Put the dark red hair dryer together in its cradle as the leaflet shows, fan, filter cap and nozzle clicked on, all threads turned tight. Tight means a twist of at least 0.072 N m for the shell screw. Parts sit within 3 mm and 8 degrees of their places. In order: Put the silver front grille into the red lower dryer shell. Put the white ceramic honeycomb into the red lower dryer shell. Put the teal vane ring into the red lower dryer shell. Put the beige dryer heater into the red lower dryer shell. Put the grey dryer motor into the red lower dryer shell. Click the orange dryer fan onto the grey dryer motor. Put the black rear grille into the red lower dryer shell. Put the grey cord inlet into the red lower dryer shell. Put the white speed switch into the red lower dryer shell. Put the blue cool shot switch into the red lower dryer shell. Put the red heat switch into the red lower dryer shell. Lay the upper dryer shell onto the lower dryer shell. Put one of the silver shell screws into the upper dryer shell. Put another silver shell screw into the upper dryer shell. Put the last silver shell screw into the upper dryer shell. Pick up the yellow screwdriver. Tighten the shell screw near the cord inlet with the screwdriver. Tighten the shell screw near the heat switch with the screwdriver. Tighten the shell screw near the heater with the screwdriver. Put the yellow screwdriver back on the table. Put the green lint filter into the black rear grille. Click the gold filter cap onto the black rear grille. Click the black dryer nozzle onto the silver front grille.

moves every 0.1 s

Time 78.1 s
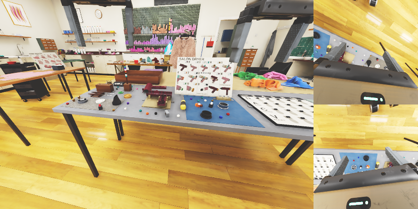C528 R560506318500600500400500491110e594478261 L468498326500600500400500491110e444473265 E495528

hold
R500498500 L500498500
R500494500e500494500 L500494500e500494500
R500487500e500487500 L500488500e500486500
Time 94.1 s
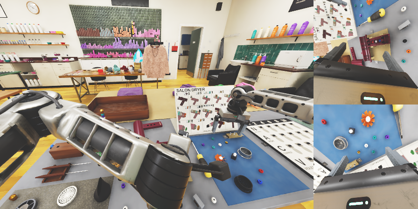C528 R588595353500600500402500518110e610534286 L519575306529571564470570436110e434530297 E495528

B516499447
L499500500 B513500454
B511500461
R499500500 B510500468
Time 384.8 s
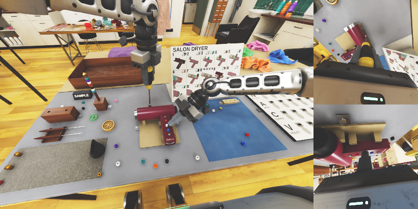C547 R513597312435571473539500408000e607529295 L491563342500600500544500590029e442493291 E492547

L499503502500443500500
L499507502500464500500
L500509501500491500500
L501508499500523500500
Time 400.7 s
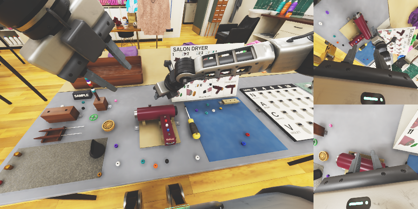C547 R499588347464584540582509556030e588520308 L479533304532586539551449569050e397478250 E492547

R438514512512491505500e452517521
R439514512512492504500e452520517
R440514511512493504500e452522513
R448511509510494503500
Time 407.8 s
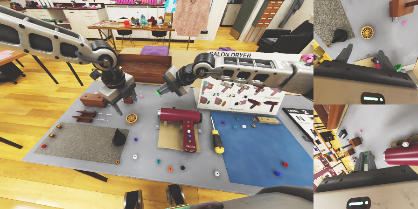C547 R506578346440574530565567465010e604534297 L469585325506600507559491581075e413496284 E492547

R557478495473522512500 L493534515494500506500e511531520
R556478496473522511500 L495522510496500504500
R556479496472522511500 L497510505
R555482495472522510500 L500503501
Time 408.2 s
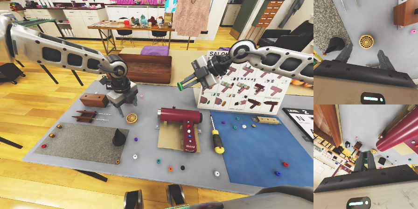C547 R530569344435574521536553424010e617532283 L467595330500600500559500581075e417505291 E492547

R550493491475520508500
R543506487478517507500
R535525483482514506500
R529539479484511504500
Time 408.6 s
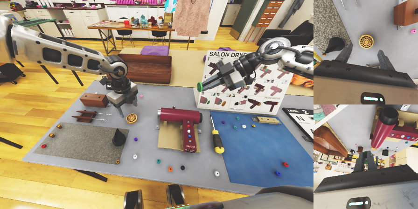C547 R549571339432572514509527404010e624531270 L467595330500600500559500581075e417505291 E492547

R524549476486510503500
R522552475488509503500
R520554475488509503500
R518551477489508502500
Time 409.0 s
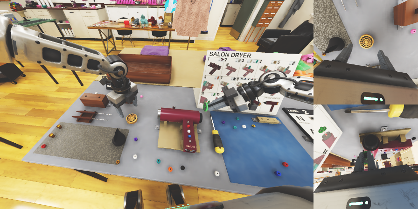C547 R558593329430571510494508400010e627533261 L467595330500600500559500581075e417505291 E492547

R507539485492506501500
R496524494496503500500
R493511499
R497504500
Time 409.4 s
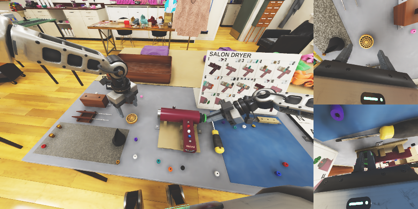C547 R559605325430571508489500401010e626534262 L467595330500600500559500581075e417505290 E492547

hold
hold
R496500500500500503500
R493500501501501505500
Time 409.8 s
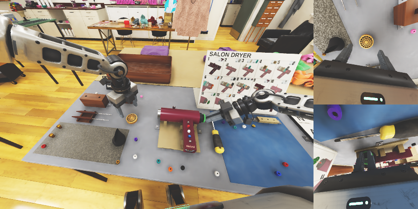C547 R558605325428569508488500401010e626534262 L467595330500600500559500581075e417505291 E492547

R491501501501501505500
R490501501500501503500
R489500501
R490500501
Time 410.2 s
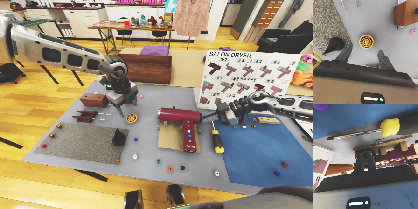C547 R554605325426566509487500401010e626536264 L467595330500600500559500581075e417505291 E492547

R493500501
R495500501
R497500501
hold
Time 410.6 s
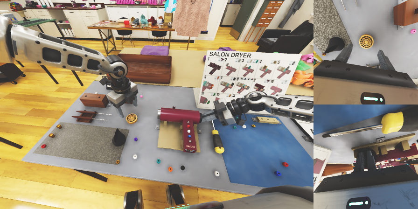C547 R552605326426567509487500401010e625536265 L467595330500600500559500581075e417505291 E492547

hold
hold
R500500500500500500510
R500500500500500500506
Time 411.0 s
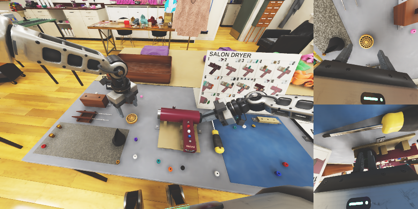C547 R552605326426567509487500401017e625536265 L467595330500600500559500581075e417505291 E492547

hold
hold
hold
hold
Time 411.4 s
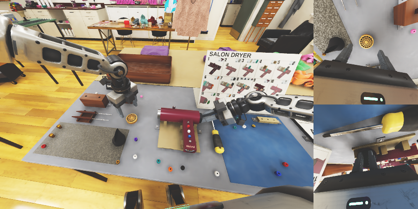C547 R552605326426567509487500401016e625536265 L467595330500600500559500581075e417505291 E492547

hold
hold
hold
hold
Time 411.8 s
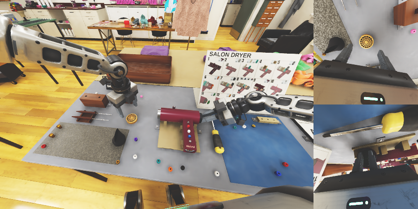C547 R552605326426567509487500401016e625536265 L467595330500600500559500581075e417505291 E492547

hold
hold
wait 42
R499501500
R498501500500500501500
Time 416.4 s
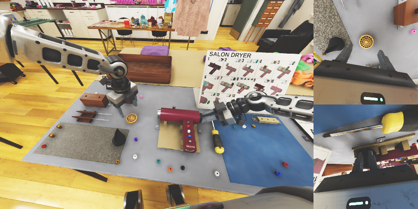C547 R552605326426566509487500401016e625536265 L467595330500600500559500581075e417505291 E492547

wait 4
R499500500
hold
hold
R500501500
hold
hold
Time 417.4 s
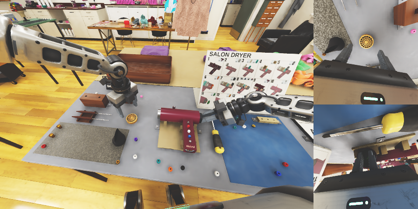C547 R552605326425566509487500401016e625536265 L467595330500600500559500581075e417505291 E492547

R501500500
hold
R502501500
R502500500
R504500499
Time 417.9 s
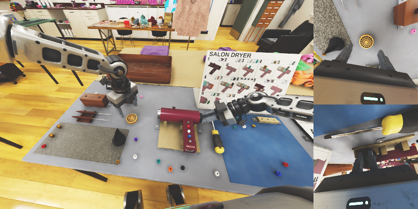C547 R553605326425566509487500401016e625536265 L467595330500600500559500581075e417505291 E492547

R508499499
R512498499
R516497498
R517496498
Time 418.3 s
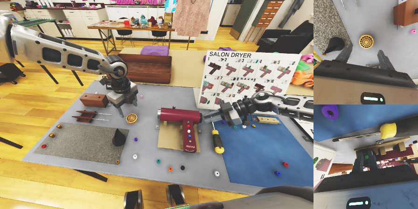C547 R558604325425566509487500401016e626535262 L467595330500600500559500581075e417505291 E492547

R511497498
hold
R501500500
hold
R500499500 L500501500
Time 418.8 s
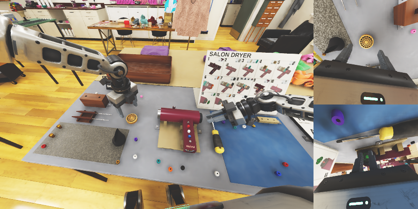C547 R560604325425566509487500401016e627534261 L467595330500600500559500581075e417505291 E492547

R502494500 L500506501
R504488500 L500514501
R506486500 L500526501
R506487499 L501535501e500529508
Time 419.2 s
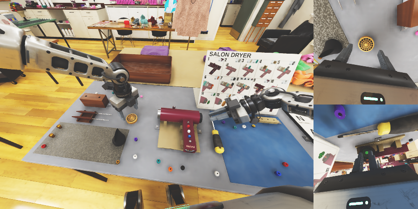C547 R562599325425566510487500401016e627533259 L467603330500600500559500581075e418509292 E492547

R504492500 L501534501e499530507
L500526501e501521505
L500516501e503510503
L500509500
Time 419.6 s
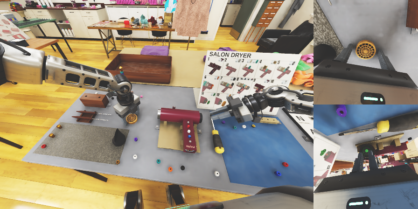C547 R563598325425566509487500401016e628532258 L467613330500600500559500581075e418518294 E492547

L500504500
hold
hold
L500500500499499500477
hold
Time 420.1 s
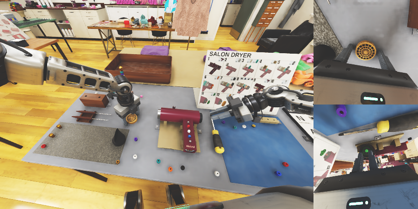C547 R563598325425566509487500401016e628532258 L467614330500600500559500581063e419519295 E492547

L500500500500500500500
hold
hold
L500500500500500500494
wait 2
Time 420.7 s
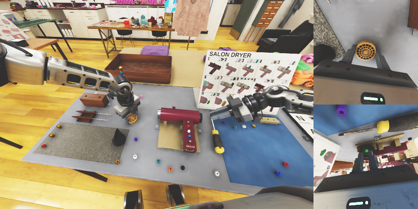C547 R563598325425566509487500401016e628532258 L467614330500600500559500581056e419519295 E492547

R493492500501497499540 L500490500
R484483500501492498540 L500480498
R472473500501485498535 L500472489501500499500
R462469500501480499500 L502468479503500499500
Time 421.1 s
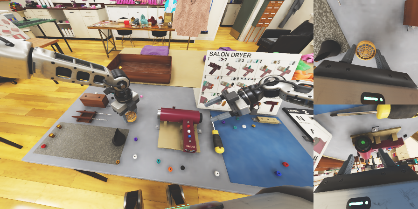C547 R554589325426567499503501400072e627533261 L467605327501600501559499581056e416514293 E492547

R456474500501477500500 L505467470506500499500
R454482500502475501500 L510469466508500499500
R454486501502475503500 L519470473513501499500
R453487501501475505500 L527469485518501498500
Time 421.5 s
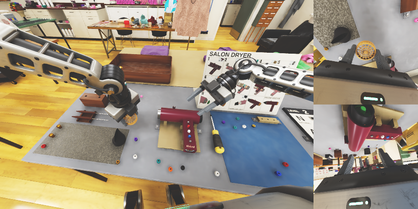C547 R535581325429566474538504408072e619538279 L473591316502598518559485579056e414500287 E492547

R453487501500476507500 L535469495523501497500
R453487501500476508500e462507543 L538471501524500497500e528479500
R454486501500477510500 L531477503519500497500e519494504
R454486501500478512500 L520485503513500498500e508507507
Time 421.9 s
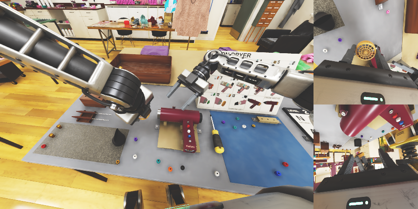C547 R515576325435557449567511427072e602542298 L487580316506588546559459570056e423491286 E492547

R454486501499479513500 L509493502
R456486501499481514500 L503498500502500499500
R466489501499486512500
R478493501499491508500
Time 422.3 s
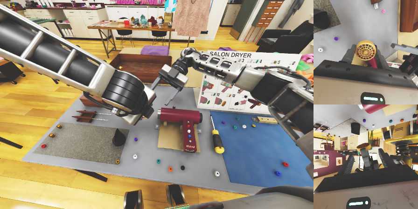C547 R499570325441545433580524445072e582545309 L488579316506586550558456568056e423493287 E492547

R490497501500496504500
hold
hold
R495503494
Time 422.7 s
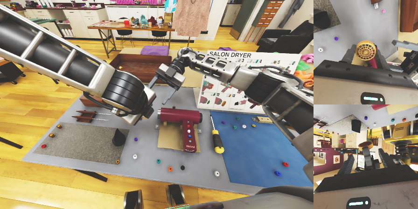C547 R497570325441543432581525447072e579546310 L488579316506587550558456568056e423493287 E492547

R489506489
R485510483
R483512481
R484512481
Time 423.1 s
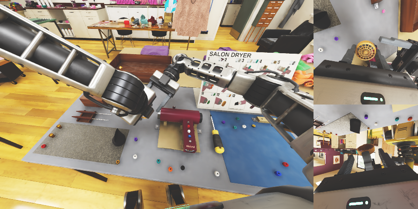C547 R490574318441543432581525447072e578548310 L488579316506587550558456569056e423493287 E492547

R486510484
R490508488
R494505493
hold
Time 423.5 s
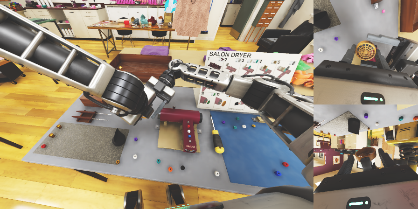C547 R487577313441543432581525447072e578551309 L488579316506587550558456569056e423493287 E492547

hold
R500500500500500500470
hold
hold
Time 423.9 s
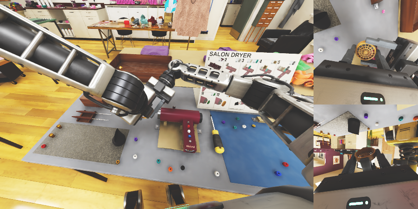C547 R487577313441544432581525447055e578551309 L488579316506587550558457569056e423493287 E492547

L501500500
hold
hold
L501500500500500500519
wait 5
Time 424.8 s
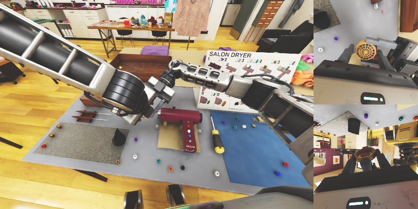C547 R487577313441543432581525447055e578551309 L488579316506587550558456569075e423493287 E492547

hold
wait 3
L499497498
L499491494
R504500500503499501500 L496483489499499500500
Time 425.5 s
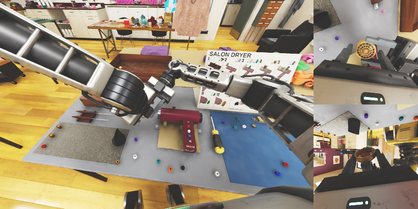C547 R487577313441543432581525447055e578551309 L488577315506587549558457569075e423492287 E492547

R511501501507497502500 L491477485497498500500
R523502503513494503500 L480485482491495499500
R535504505520490505500 L467501483483490498500e465503484
R544505506525486506500 L459518486479487497500e461514487
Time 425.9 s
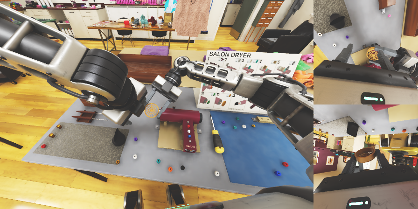C547 R496578315445553436583538460055e585548307 L480572308504592538552466578075e413490280 E492547

R548505506526484506500 L458530489479487498500
R550505507526482505500 L461539489480487500503
R550505507526481504500 L465543490482488501500
R549504507525479503500 L471538492486490501500
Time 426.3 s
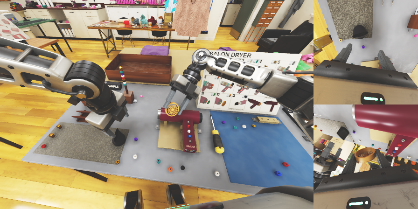C547 R517580317454572448584554500055e598544301 L463587303501599510535490593078e400501278 E492547

R549504507524478502500 L479528494490493501500
R549504507522478502500 L488516497494496501500
R550504507522477501500
R550504507521475499500
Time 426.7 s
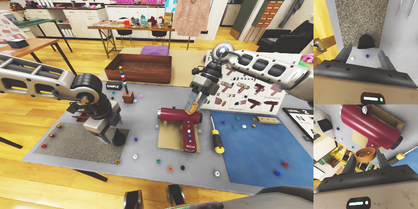C547 R538582321467586462575549544055e608540292 L457595301500600500528500596078e398506279 E492547

R550504507520475498500
R549504508519474497500
R548504507518474496500
R539510506517474495500
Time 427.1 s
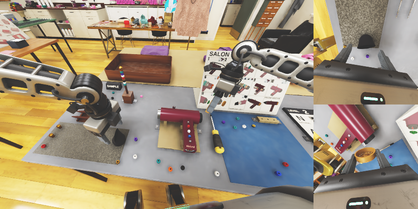C547 R559584324482596479553528580055e617537282 L457595301500600500528500596078e398506279 E492547

R524520504515474494500
R506532502513475493500e502501496
R489542500512476492500
R480540499510481494500
